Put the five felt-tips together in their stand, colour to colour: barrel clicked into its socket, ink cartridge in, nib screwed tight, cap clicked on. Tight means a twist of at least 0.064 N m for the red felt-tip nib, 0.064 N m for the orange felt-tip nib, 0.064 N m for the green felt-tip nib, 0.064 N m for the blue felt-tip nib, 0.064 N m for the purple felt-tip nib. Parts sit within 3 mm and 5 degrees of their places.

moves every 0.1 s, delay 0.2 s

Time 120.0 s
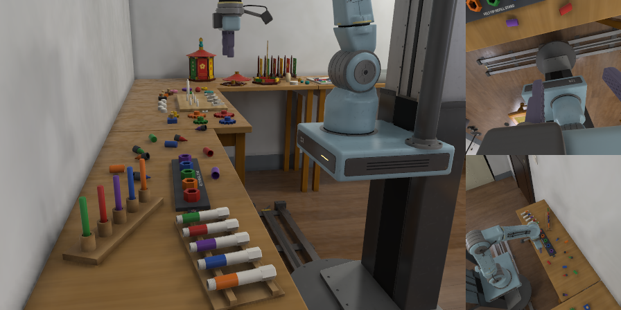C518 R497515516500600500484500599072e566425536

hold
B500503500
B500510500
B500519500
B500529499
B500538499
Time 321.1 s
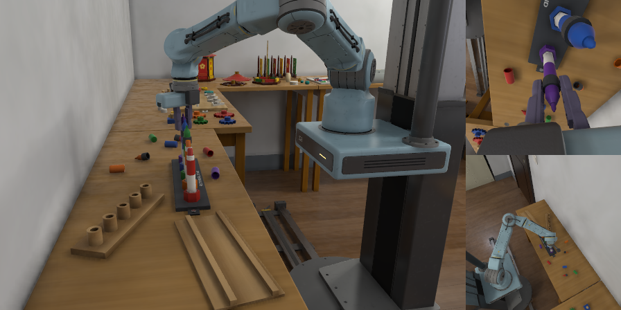C518 R468560512500600500416500445020e532486466

R500501495500548500500e501499500
R499501495499548500500e500499501
R498501495499549500500e500498501
R497501496500549500500e499499501
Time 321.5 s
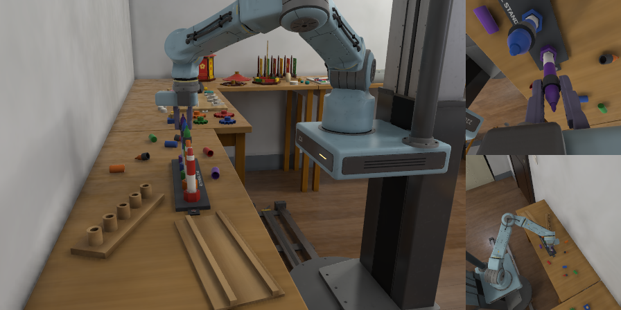C518 R468561510500600501401500515020e533485466

R497501496500548500500e499499501
R496501497500548500500e497500502
R496501498500548500500e497500502
R497501498499538500500e497500502
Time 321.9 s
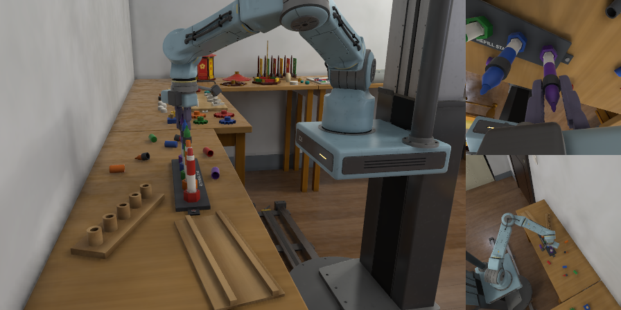C518 R467561508500600500443500582020e533484466

R498501499499524500510
R499501499500513500500
hold
hold
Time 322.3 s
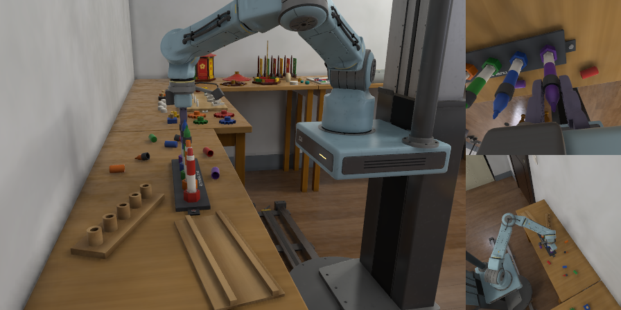C518 R466561508500600500487500599022e533484467

hold
R501500499499489500500
R503499498499475500500
R504499499500464500500e504500497
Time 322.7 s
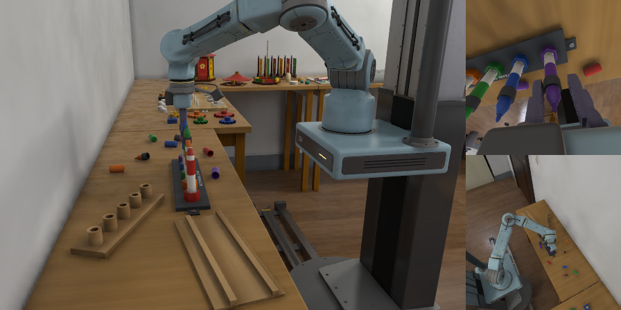C518 R466561507500600500491500600030e533484467

R505500501500457500500e503502497
R505501503500453500500e503501498
R504500504500453500500e502500499
R503499504500453500500e501501499
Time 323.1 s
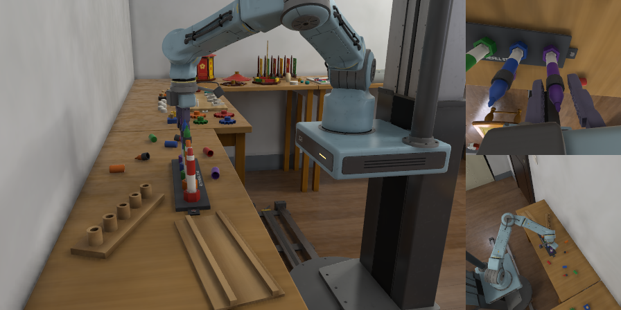C518 R468561507500600500444500583030e534484466

R502500505500452500500e499501500
R502500506500452500500e499501500
R501500507500452500500e497502501
R499500506500452500500e496503501
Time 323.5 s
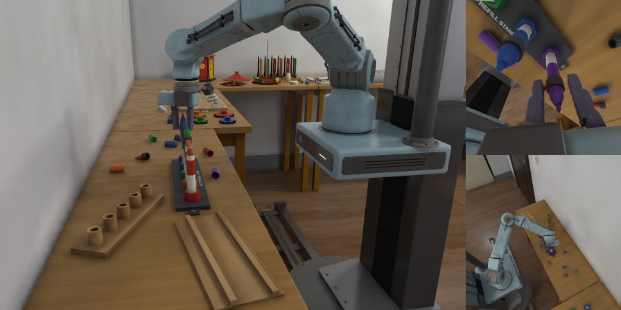C518 R469561509500600500403500526030e534484466

R498500505499453500500e496501502
R497500505499453500500e495502502
R496500505500453500500e494504502
R495500504500452500500e495504501
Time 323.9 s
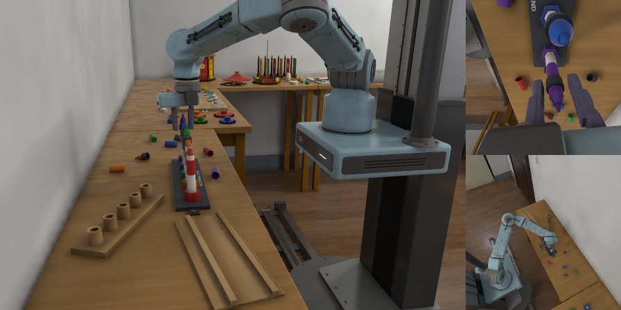C518 R469561512500600500415500448030e532485466

R495501503500450500500e495504502
R495501502500451500500e495504502
R494500501500450499500e495504501
R494499500500451499500e495504501
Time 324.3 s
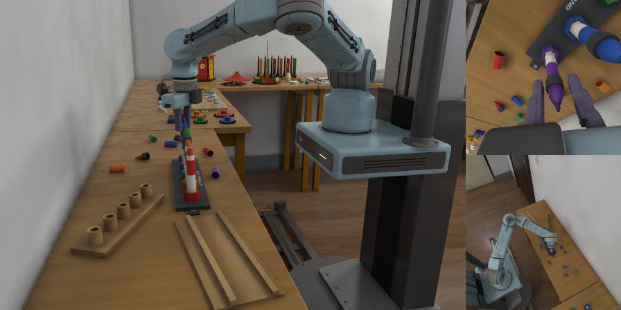C518 R467561513500600500462500407030e531486467

R494500499500449500500e496504501
R494500498499448500500e497505500
R495500496499448500500e498505499
R496501495500449500500e499505498
